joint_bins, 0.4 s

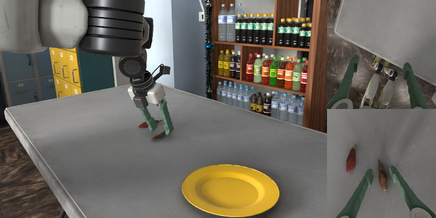R joints 115 27 -91 87 -63 -23 123, 720 -150 770, 40 15 -91, 35 -94 0, 46. L joints 170 40 -110 130 -76 32 -163, 447 252 1019, 0 0 -100, 34 -94 0, 124. Torso joints 319. Camera 221 -931 1123, 52 80 -30, 83 -56 -5

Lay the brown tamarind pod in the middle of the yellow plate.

125 129 127 127 132 127 124 94 128 128 128 128 128 128 128 255 128
